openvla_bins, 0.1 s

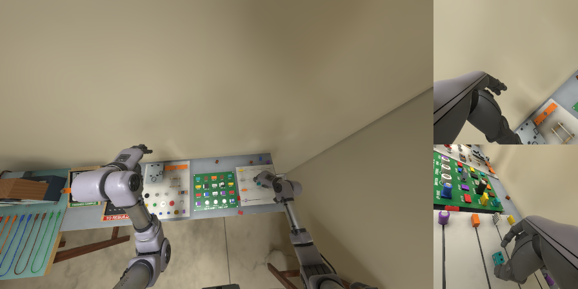R 260 233 876, -1 42 91, -74 -61 28, 20, tips 15 22 125, 23 71 125, 5 43 74, -11 40 66, -27 37 59. L -290 81 579, -7 38 92, -5 92 -38, 96, tips 15 12 123, 26 -105 124, 5 -106 125, -16 -106 122, -40 -102 103. Base. Head -6 64. Camera 930, 0 -43 -90

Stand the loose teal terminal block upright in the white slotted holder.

128 128 126 137 127 122 54 128 128 128 128 128 128 128 128 128 128 128 128 128 128 128 128 128 128 128 128 128 255 128 128 128 128 128 128 128 128 128 128 128 128 128 128 128 128 128 128 128 128
